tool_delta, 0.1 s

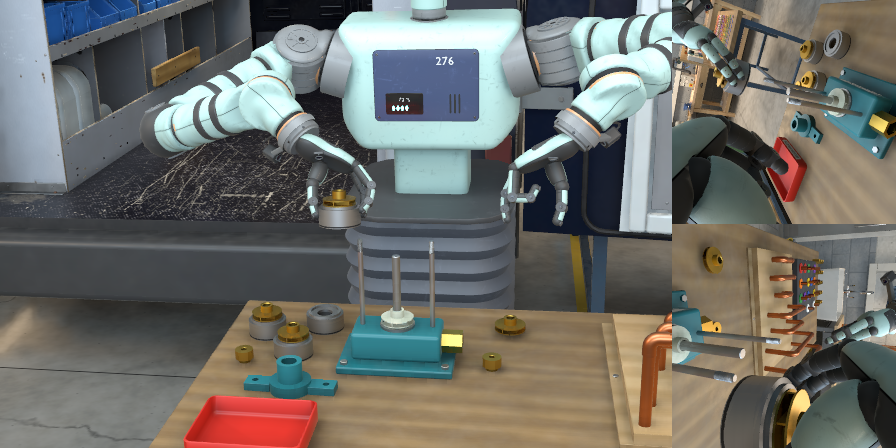R -14 436 1343, 2 77 -64, 100 0 3, 53, tips 13 7 105, 18 73 105, 3 72 105. L 248 434 1276, -12 91 -40, 96 0 -28, 36, tips 12 -6 104, 13 -73 105, 5 -36 62. Base. Camera 673, -1 32 95, 100 4 0

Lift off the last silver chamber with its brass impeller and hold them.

R501462499500500500485t500520498i499488499m500494499 L500500500500500500499t500500500i500501500m500500500 B500500500
